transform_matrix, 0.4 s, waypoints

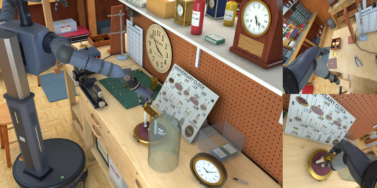R 85 -765 177, 0 0 -100, 54 -84 0, 10, tips 15 29 124, 16 63 126, 6 45 62, -10 42 56, -22 42 51. L 540 175 457, 0 0 -100, -100 0 0, 96, tips 15 12 123, 21 -106 124, 4 -106 125, -13 -107 122, -28 -104 102. Base. Camera -1114 -1381 1111, 74 40 -54, 48 -88 0
right matrix: 0.842 0.539 0.004 0.085 0.539 -0.842 -0.002 -0.765 0.002 0.004 -1.000 0.177; gripper: 0.010; thumb: 0.015 0.029 0.124; index: 0.016 0.063 0.126; middle: 0.006 0.045 0.062; ring: -0.010 0.042 0.056; little: -0.022 0.042 0.051
left matrix: 0.000 -1.000 0.000 0.540 -1.000 0.000 0.000 0.175 0.000 0.000 -1.000 0.457; gripper: 0.096; thumb: 0.015 0.012 0.123; index: 0.021 -0.106 0.124; middle: 0.004 -0.106 0.125; ring: -0.013 -0.107 0.122; little: -0.028 -0.104 0.102
base: 0.000 0.000 0.000

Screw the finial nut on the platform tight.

right matrix: 0.836 0.549 -0.004 0.085 0.549 -0.836 -0.003 -0.765 -0.005 0.001 -1.000 0.177; gripper: 0.015; thumb: 0.015 0.025 0.124; index: 0.016 0.067 0.126; little: -0.021 0.041 0.051
left matrix: 0.000 -1.000 0.000 0.541 -1.000 0.000 0.000 0.175 0.000 0.000 -1.000 0.456
base: 0.000 0.000 0.001
